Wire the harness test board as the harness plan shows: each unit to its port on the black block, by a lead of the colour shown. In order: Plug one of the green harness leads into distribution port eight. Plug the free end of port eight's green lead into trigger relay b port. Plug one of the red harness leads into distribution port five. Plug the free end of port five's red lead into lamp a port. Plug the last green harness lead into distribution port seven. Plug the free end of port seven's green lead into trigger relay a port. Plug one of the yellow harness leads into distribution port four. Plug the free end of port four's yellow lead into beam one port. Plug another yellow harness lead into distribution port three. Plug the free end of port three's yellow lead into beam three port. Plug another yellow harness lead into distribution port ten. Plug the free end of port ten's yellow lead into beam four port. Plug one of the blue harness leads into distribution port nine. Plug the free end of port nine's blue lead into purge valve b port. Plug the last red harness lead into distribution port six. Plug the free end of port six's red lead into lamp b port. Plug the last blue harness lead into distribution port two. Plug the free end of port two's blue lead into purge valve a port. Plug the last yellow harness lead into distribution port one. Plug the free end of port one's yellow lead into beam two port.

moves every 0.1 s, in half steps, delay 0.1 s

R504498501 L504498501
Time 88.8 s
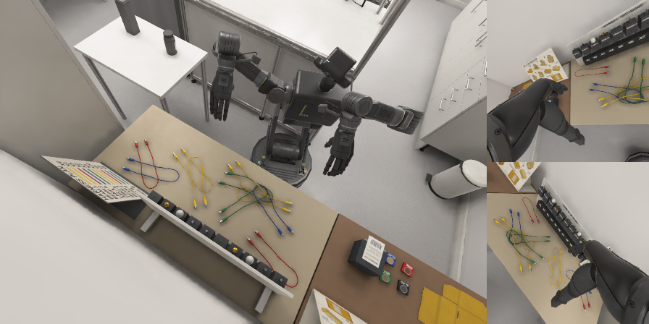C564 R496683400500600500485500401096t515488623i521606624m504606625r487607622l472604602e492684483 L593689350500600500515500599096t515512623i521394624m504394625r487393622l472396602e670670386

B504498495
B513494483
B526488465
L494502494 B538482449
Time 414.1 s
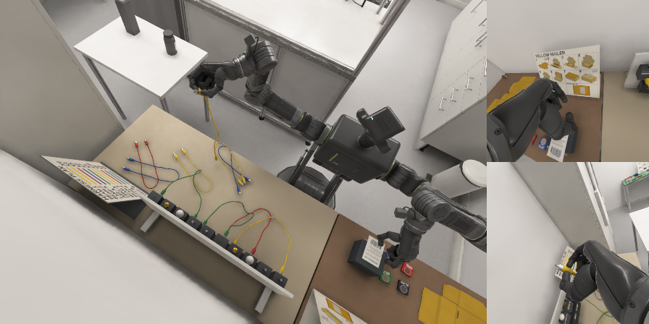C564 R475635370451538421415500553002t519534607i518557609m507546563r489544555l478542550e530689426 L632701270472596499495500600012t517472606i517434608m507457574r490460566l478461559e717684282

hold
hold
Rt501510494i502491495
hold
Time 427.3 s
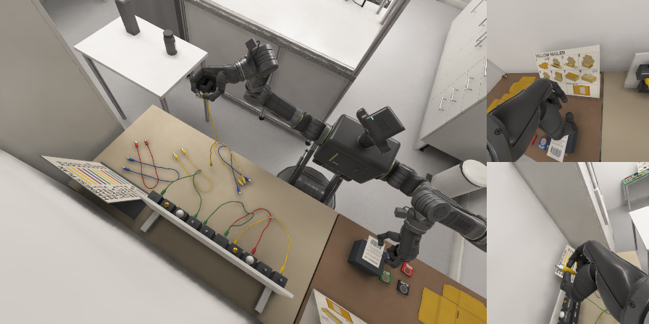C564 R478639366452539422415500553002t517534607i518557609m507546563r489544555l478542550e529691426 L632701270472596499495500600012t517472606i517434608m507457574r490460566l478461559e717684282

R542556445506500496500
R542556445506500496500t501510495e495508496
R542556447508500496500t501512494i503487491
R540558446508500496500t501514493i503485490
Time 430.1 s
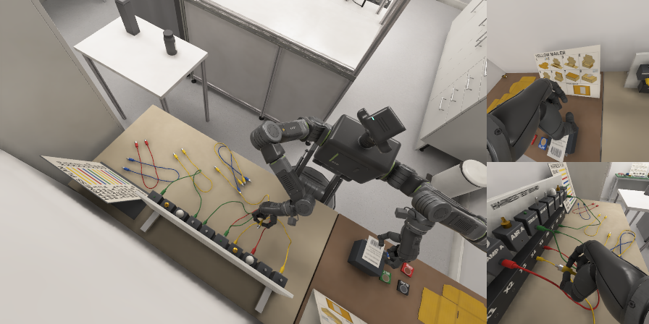C564 R537754297471584454415500553002t518533607i524556609m507546562r489544555l478542550e537694368 L633701269472596499495500600012t517472606i517434608m507457574r490460566l478461559e717684282

R456572430t502514492i498488492m500500501e506564451
R451554426500500500500t502516491i500485491e512558451
R458532437t502518489i500484489e516540461
R468514451t502519488i504482487
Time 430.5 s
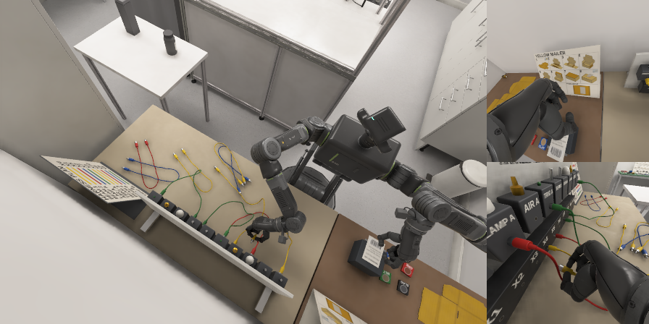C564 R530769283472584455416500554002t517534607i518557609m507546563r489544555l478542550e539704359 L632701269472596499495500600012t517472606i517434608m507457574r490460566l478461559e717684282

R480500472t503521487i504480485
R489498488t503519489i504481487
Rt502515492i503485491m500500499
Rt501511495i502489494
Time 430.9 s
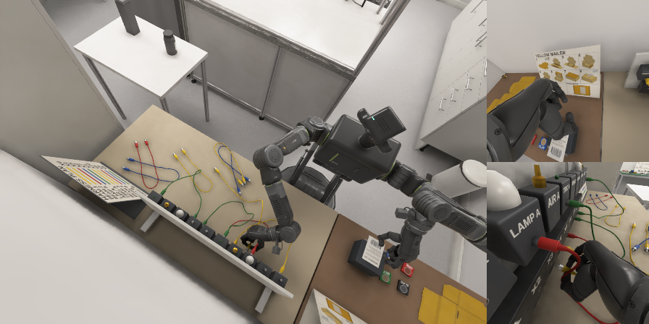C564 R526770278472584455415500553002t517534607i518557609m507546563r489544555l478542550e541705357 L632701269472596499495500600012t517472606i517434608m507457574r490460566l478461559e717684282

hold
hold
Ri502489493
hold
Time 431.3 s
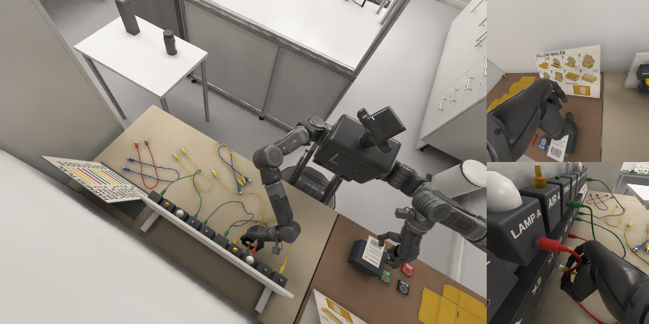C564 R526770278471584454415500553002t517534607i519557609m507546562r489544555l478542550e541705357 L632701269472596499495500600012t517472606i517434608m507457574r490460566l478461559e717684282

R499498504
R497498503
hold
hold
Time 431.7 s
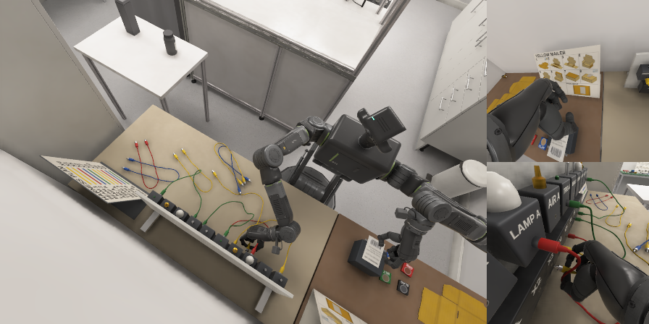C564 R526770278471584454415500553002t517534607i522557610m507546562r489544555l478542550e540705357 L632701269472596499495500600012t517472606i517434608m507457574r490460566l478461559e717684282

hold
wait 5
R501498504498502487500
R501500504496506475500
R498500506495508466500
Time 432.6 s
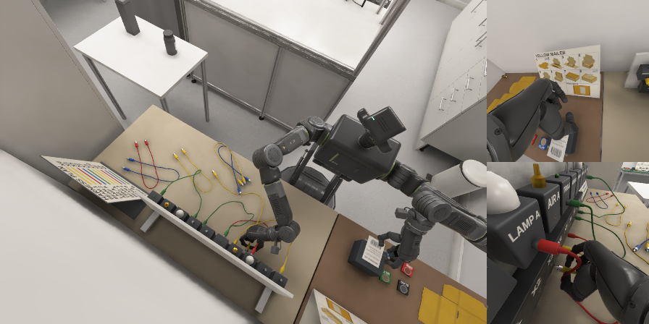C564 R526770279477586454417507555002t517534607i522557609m507546562r489544555l478542550e539706359 L632701269472596499495500600012t517472606i517434608m507457574r490460566l478461559e717684282

R501502504495508465500
R501502504495508465500
R501504504495508465500
R501502504495508466500
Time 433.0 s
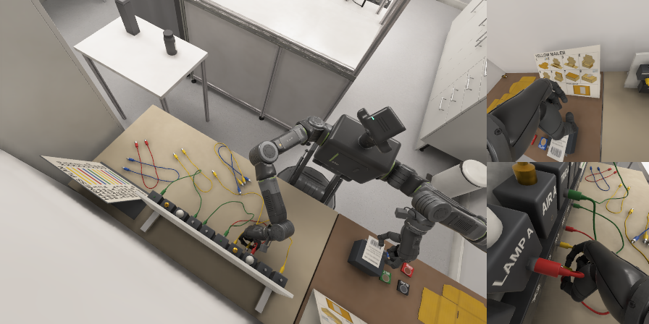C564 R527771279494588452424527559002t517534607i522557609m507546562r489544555l478542550e536708362 L632701269472596499495500600012t517472606i517434608m507457574r490460566l478461559e717684282

R501500504495508471500
R501500504496506482500
hold
hold
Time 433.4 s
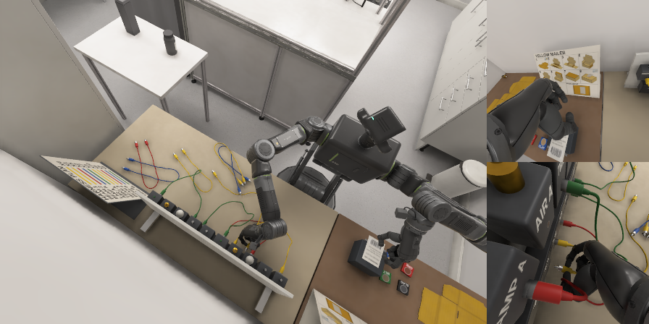C564 R527771279504586450431539561002t517534607i522557609m507546562r489544555l478542550e534710365 L632701269472596499495500600012t517472606i517434608m507457574r490460566l478461559e717684282

hold
hold
R497498497
R494498492502498501500
R493498489
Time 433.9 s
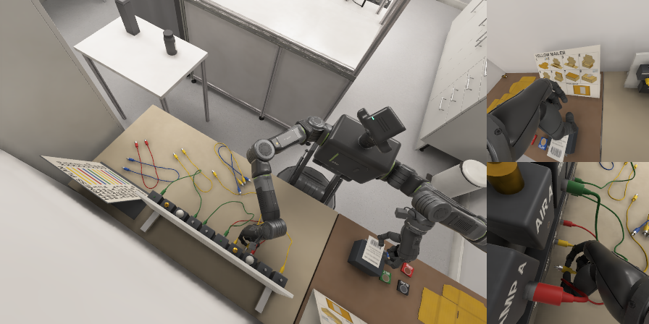C564 R527771279504587450431538561002t517534607i522557609m507546562r489544555l478542550e534710364 L632701269472596499495500600012t517472606i517434608m507457574r490460566l478461559e717684282

R493496489
R492496491
R491496490t501512493i499488492m500500501
R491494490t502514492i500486491
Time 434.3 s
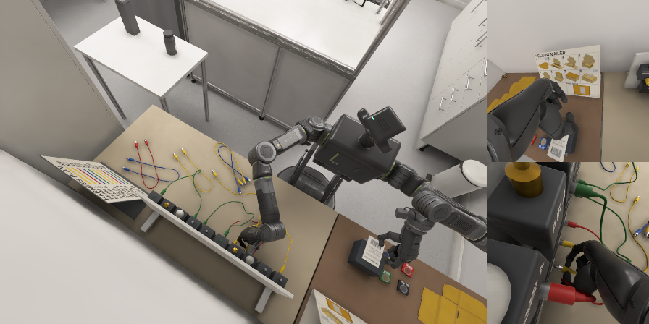C564 R526771276504587451430538561002t517534607i522557610m507546562r489544555l478542550e536710362 L633701269472596499495500600012t517472606i517434608m507457574r490460566l478461559e717684282

R492492493t502516491i499484490
Rt503518489i500483488
R496496499t505520488i504481486
Rt505522486i504479484
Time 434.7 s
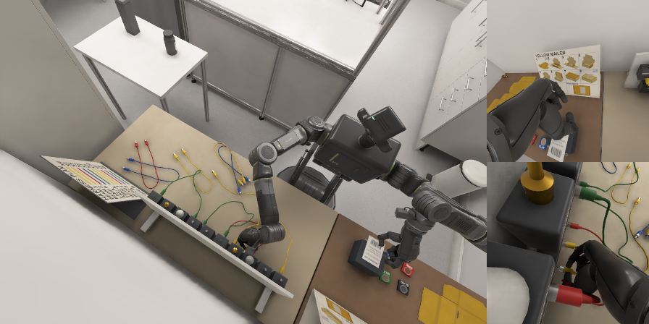C564 R525770275504587451430538561002t515534607i519557610m507546563r489544555l478542550e536710361 L632701269472596499495500600012t517472606i517434608m507457574r490460566l478461559e717684282

hold
hold
R492496497
R489494494
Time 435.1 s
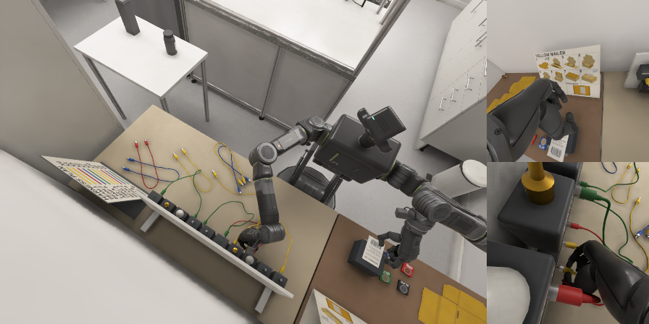C564 R525770275504587451430538560002t515534607i519557610m507546563r489544555l478542550e536710361 L632701269472596499495500600012t517472606i517434608m507457574r490460566l478461559e717684282

R488494492
R489494490
R489494490
R487494489
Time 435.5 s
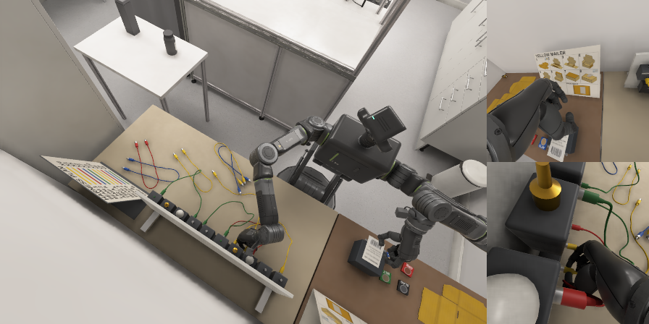C564 R524770275505587451430538561001t513535606i519557610m507546563r489544555l478542550e537710360 L633701270472596499495500600012t517472606i517434608m507457574r490460566l478461559e717684282

hold
hold
hold
R492498493
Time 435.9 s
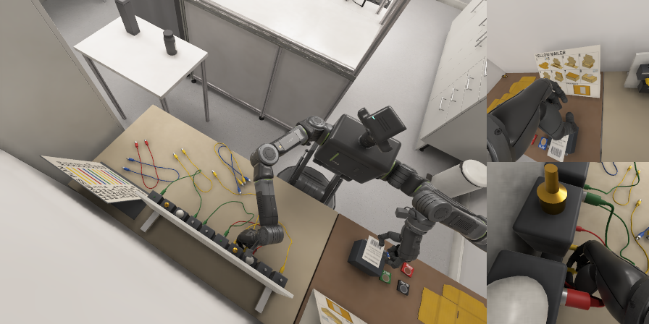C564 R523770274504587451430537561001t513535606i518557610m507546563r489544555l478542550e537710359 L633701270472596499495500600012t517472606i517434608m507457574r490460566l478461559e717684282

R492498493
R490498492
hold
hold
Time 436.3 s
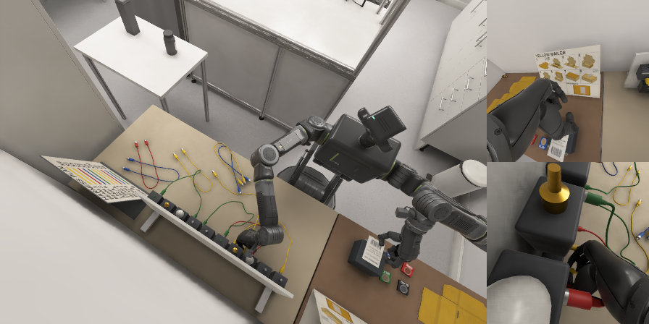C564 R523770274504587451430537561001t513535606i518557610m507546563r489544555l478542550e538711359 L633701270472596499495500600012t517472606i517434608m507457574r490460566l478461559e717684282

R489496490
hold
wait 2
R493498496t507518490i504481486m500499501r500499501l501499501
R494498498t506509495i502491492m500499505r500500503l500500503
